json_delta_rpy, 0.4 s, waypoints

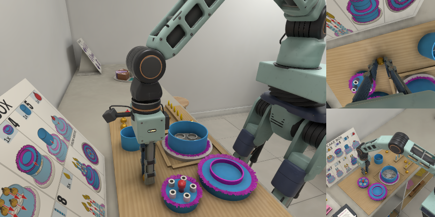R 623 134 31, 0 0 -100, 0 -100 0, 25. Base. Camera 708 508 383, -29 -87 -40, -95 31 2

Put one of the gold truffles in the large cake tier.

{"arm": {"position": {"x": -10.6, "y": -10.1, "z": 70.5}, "grip": 0.16}}
